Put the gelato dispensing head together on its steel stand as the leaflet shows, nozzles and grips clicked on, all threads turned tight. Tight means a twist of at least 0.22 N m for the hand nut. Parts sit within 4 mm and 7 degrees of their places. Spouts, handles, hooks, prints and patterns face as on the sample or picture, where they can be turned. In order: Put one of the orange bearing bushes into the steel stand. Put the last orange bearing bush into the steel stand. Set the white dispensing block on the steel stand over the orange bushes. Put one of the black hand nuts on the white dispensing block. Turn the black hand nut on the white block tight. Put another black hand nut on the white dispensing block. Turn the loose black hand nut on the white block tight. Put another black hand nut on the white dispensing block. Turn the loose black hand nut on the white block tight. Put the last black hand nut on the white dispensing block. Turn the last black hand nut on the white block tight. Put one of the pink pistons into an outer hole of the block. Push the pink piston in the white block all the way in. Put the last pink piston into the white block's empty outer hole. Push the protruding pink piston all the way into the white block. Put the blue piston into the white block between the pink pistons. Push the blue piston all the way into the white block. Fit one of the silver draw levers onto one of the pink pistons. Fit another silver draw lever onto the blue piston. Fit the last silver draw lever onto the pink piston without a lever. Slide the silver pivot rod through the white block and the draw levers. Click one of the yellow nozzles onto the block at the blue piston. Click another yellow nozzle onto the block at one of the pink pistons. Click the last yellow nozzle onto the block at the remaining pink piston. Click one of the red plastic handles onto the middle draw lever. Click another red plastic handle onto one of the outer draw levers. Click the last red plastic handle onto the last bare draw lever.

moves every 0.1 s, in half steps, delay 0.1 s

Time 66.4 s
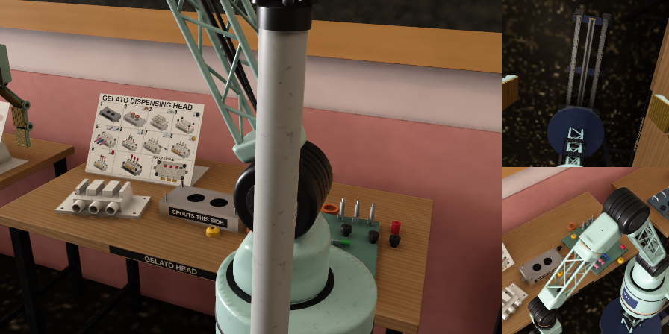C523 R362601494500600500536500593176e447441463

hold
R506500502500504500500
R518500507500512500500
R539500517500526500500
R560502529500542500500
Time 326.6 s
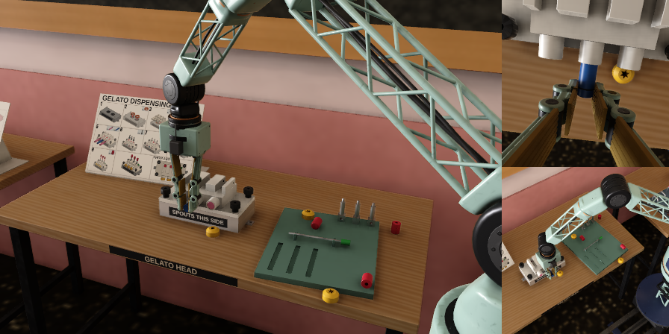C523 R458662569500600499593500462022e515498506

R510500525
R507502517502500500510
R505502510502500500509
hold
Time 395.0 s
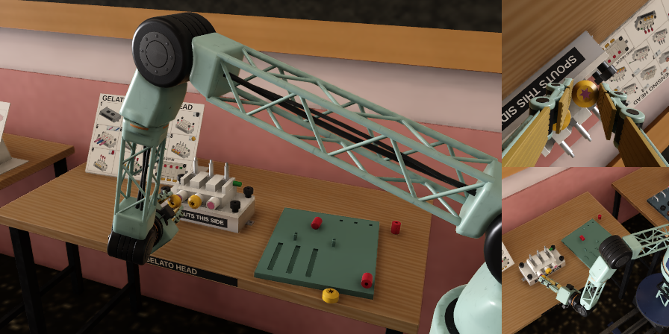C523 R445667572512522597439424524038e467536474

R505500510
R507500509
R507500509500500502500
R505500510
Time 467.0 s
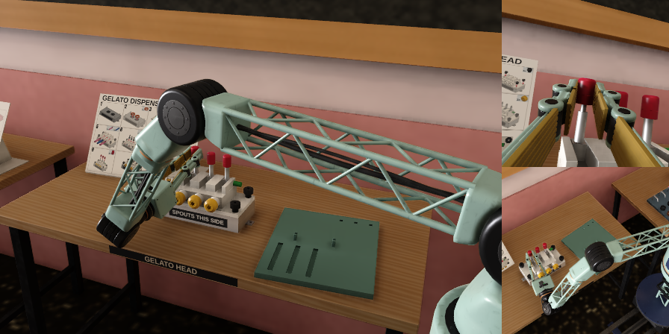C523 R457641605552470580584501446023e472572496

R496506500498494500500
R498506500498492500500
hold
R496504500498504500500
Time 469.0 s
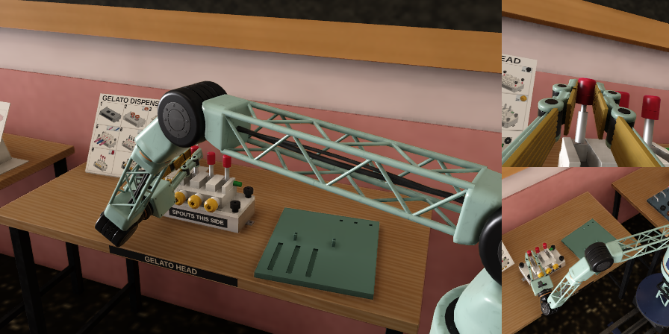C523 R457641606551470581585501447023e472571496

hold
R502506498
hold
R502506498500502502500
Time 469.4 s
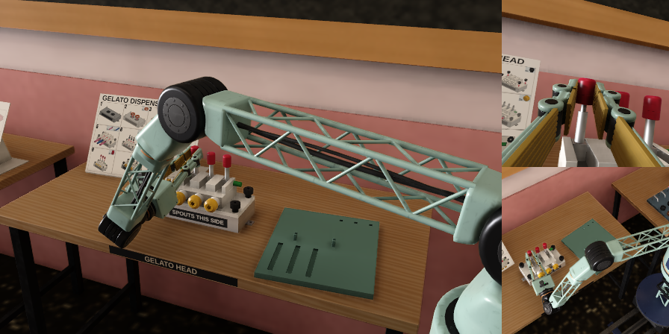C523 R457641605550471582586500448023e472570496

hold
hold
R500500500
R500498502498502500500
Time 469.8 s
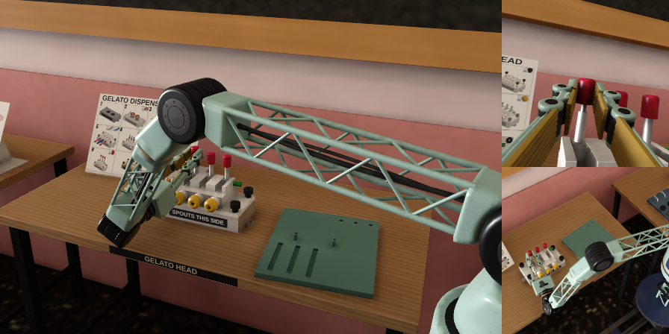C523 R457641605550470581585501447023e472571496

R500498504494502502500
R500500506494500502500
R500498502494500502500
hold
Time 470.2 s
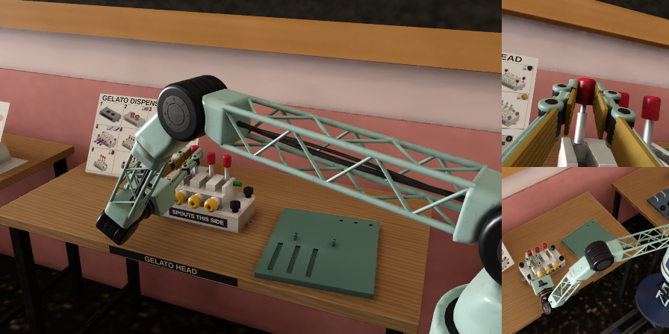C523 R457641606551474582585500447023e472568496

R500500500
hold
hold
hold
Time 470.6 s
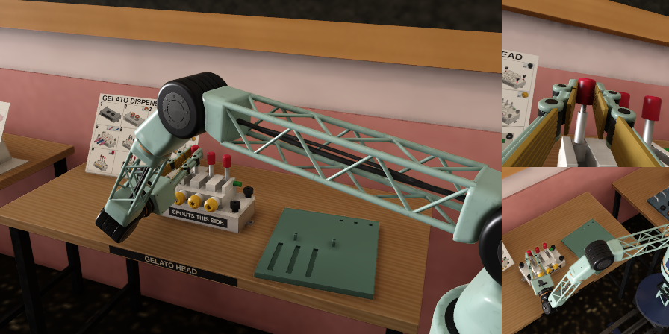C523 R457641606551475582585499447023e472568496

R500502500
R500506500
R500510500
R500512500
R500510500
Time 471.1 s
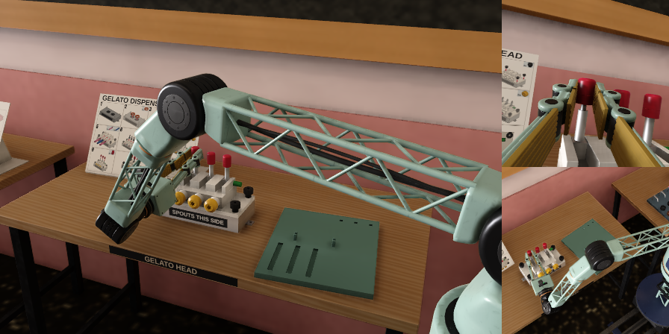C523 R457642606552475582584499447023e472570496

R500510500
R500510500
R500512500
R500516500
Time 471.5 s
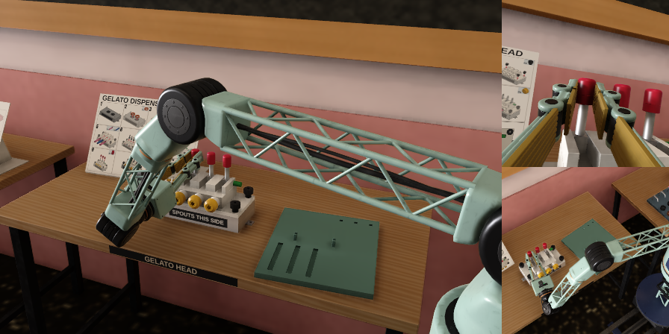C523 R457643606551474582585500447023e472572496

R500520500
R500524500
R500528500
R500530500
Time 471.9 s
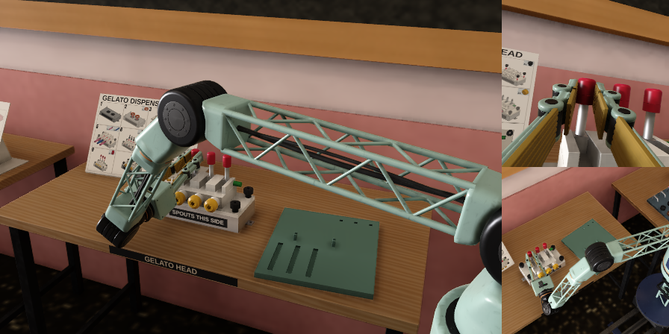C523 R457644606551473581584500447023e472573496

hold
hold
R500534500
R500538500
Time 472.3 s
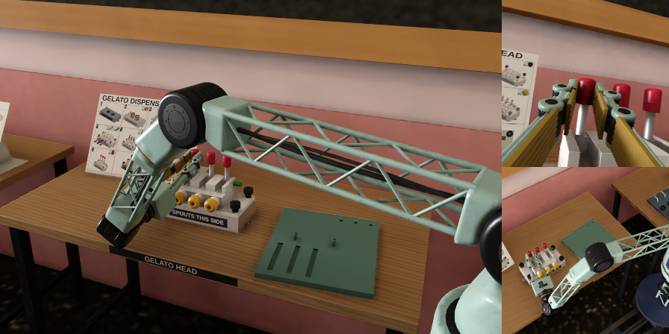C523 R457644606551472581585500447023e472574496

R500540500
R502542502
hold
hold
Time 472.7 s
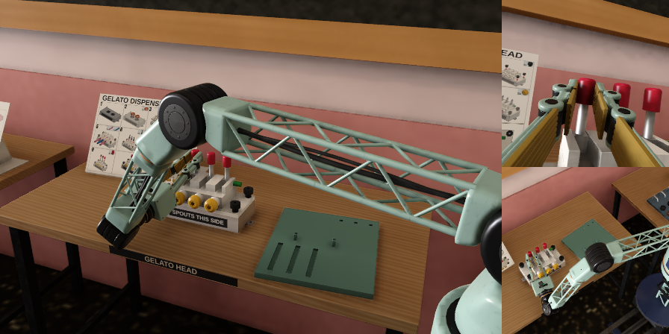C523 R457644606551472581584500447023e472574496

R500536500
R500530500
R500522500
R500512500
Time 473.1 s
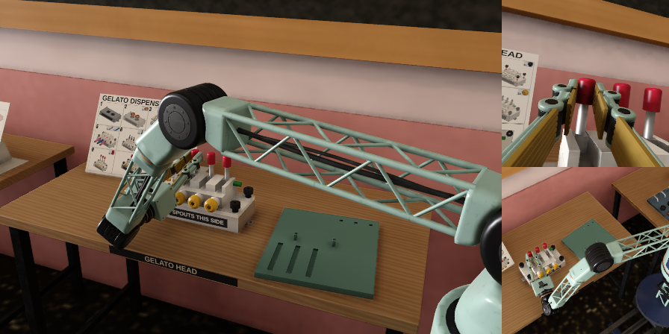C523 R457644606551472581585500447023e472573496

R500506500
R500500500
hold
hold
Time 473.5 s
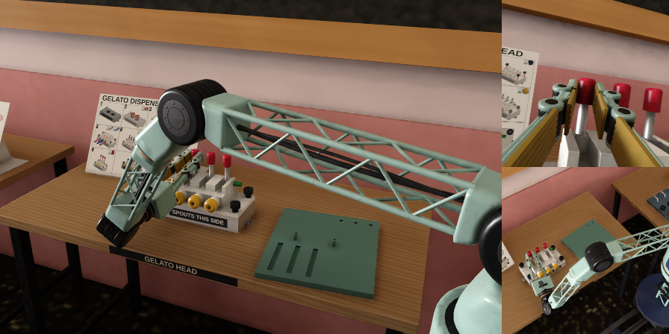C523 R457644606551474582585500447023e472571496

R500502500
R500506500
R500508500
R500510500
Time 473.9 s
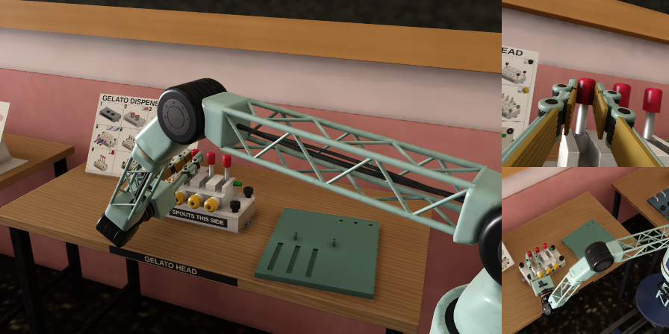C523 R457644606551474582585500447023e472572496

hold
hold
R500502500500500500500
hold
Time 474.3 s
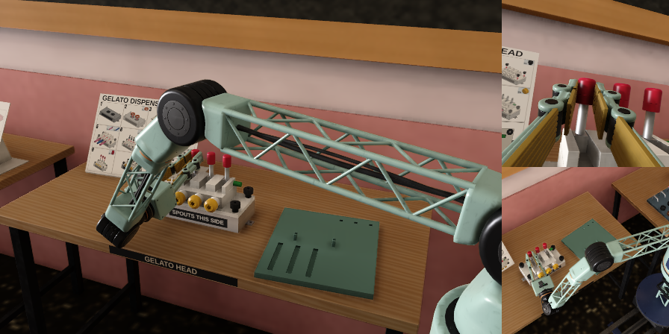C523 R457644606551473582585500447023e472572496

hold
hold
R500502502500500500510
hold
hold
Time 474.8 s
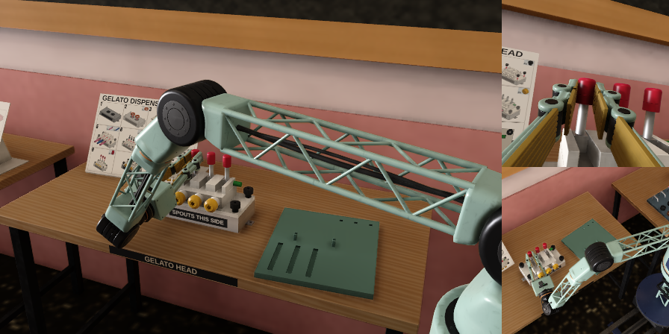C523 R457644606551473581585500447028e472572496

hold
R498500496
R493504487498500500500
R486502475498500502503
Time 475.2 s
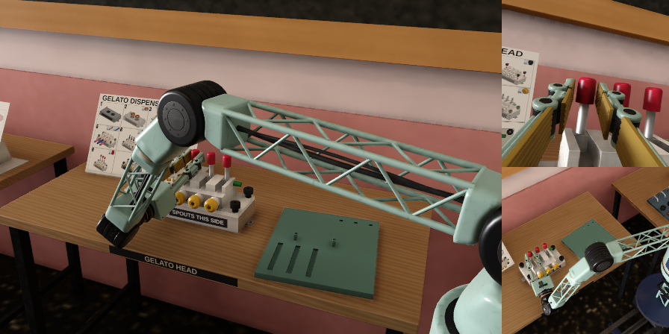C523 R457644605551473582585500447033e471572495

R475494460
R464476447500500500520
R459454437
R463442437500502500520
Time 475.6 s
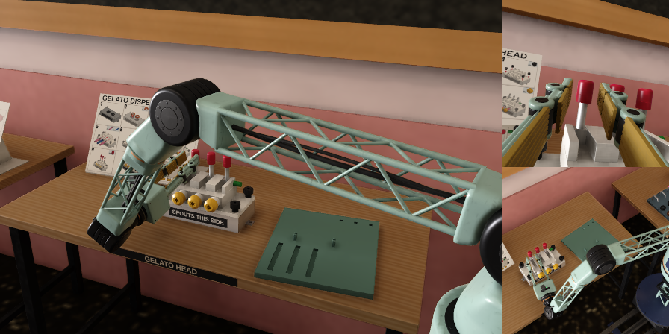C523 R451641596551474582585499447052e467567487

R466442445
R473454458500502500508
R482468473
R489482485
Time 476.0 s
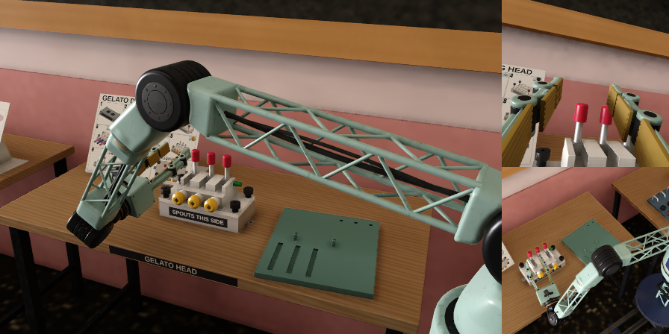C523 R444630585550474583585499448070e464557480

hold
hold
hold
hold
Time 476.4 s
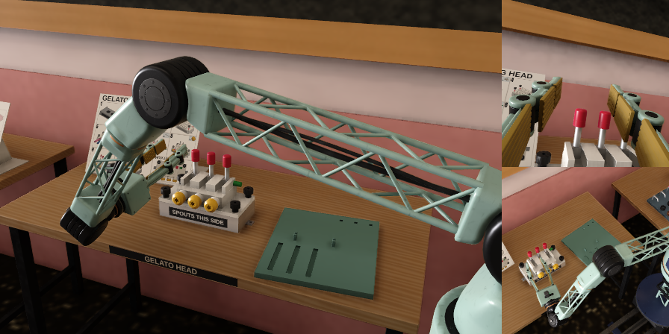C523 R443628584551474582585499447070e464557479

hold
hold
hold
hold
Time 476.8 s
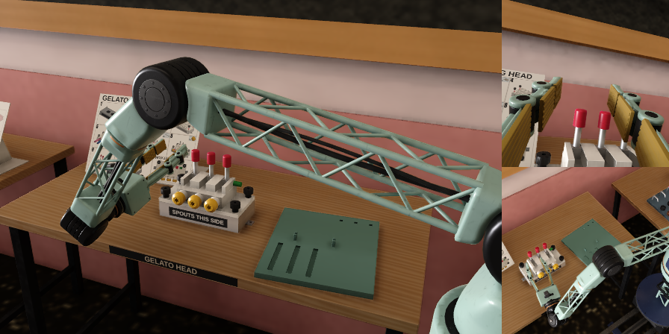C523 R443628584551474582585499447070e464557479

hold
hold
hold
hold
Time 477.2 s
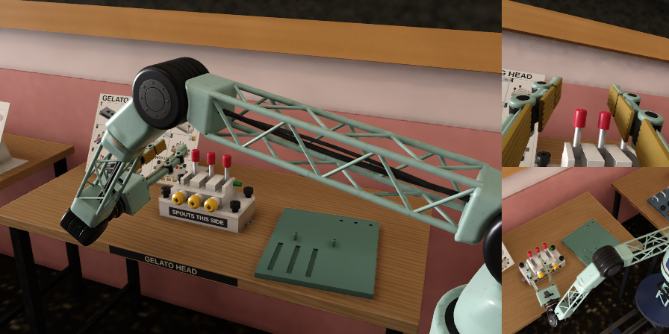C523 R443628584551474582585499447070e464557479

done
